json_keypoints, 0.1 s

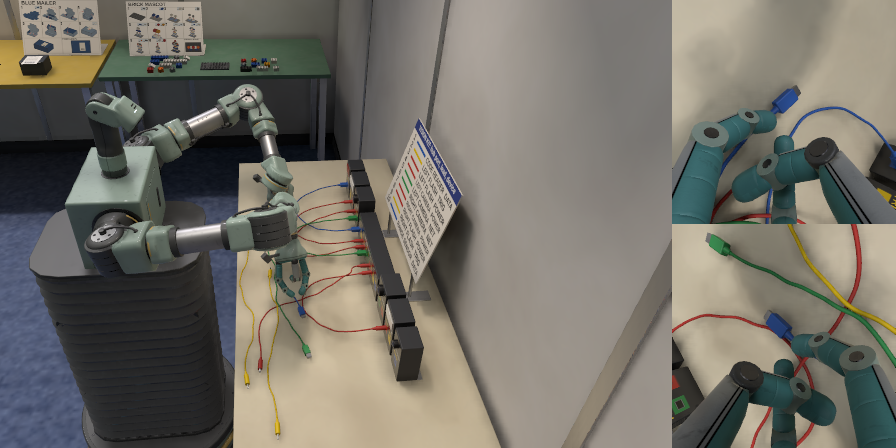R 476 -131 50, 13 -58 -81, -18 79 -59, 24, tips 0 29 103, 14 8 147, -13 7 147. L 456 304 53, 8 60 -79, 10 79 61, 24, tips 0 -29 102, 13 -8 147, -13 -8 147. Base. Camera 403 -1233 1127, 12 79 -60, 99 -13 4
{"right": {"points": [460.1, -62.2, 146.7, 479.5, -148.5, 62.7, 471.6, -114.0, 36.8], "thumb": [0.0, 28.8, 102.7], "index": [13.5, 7.9, 146.6], "middle": [-13.4, 7.5, 146.7]}, "left": {"points": [446.2, 231.6, 148.3, 457.9, 321.4, 66.6, 453.5, 286.9, 39.8], "thumb": [0.0, -28.8, 102.4], "index": [13.4, -8.2, 146.6], "middle": [-13.4, -7.7, 146.6]}, "base": [0.0, 0.0, 0.000]}

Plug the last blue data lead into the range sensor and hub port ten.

{"right": {"points": [466.6, -74.3, 123.3, 485.7, -163.5, 42.3, 478.1, -129.4, 15.0], "index": [13.7, 7.9, 146.6], "middle": [-13.8, 7.6, 146.7]}, "left": {"points": [446.8, 232.4, 117.5, 459.2, 329.2, 44.2, 455.1, 297.1, 14.4], "thumb": [0.0, -28.7, 102.4], "index": [13.4, -8.0, 146.7], "middle": [-14.0, -8.3, 147.2]}}
